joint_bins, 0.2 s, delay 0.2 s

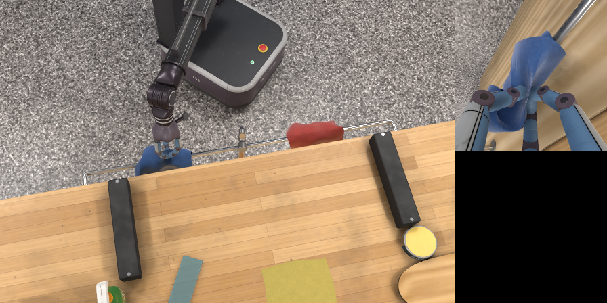R joints 74 169 169 10 -67 -37, 324 -832 820, 26 -34 -90, 72 -56 42, 1, tips 0 -15 144, 5 0 145, -5 1 144. Torso joints 563. Camera 799 -1259 2419, -18 32 -93, 83 56 3

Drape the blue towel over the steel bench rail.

129 127 127 128 127 125 24 128 128 128 128 128 128 128 128 128 128
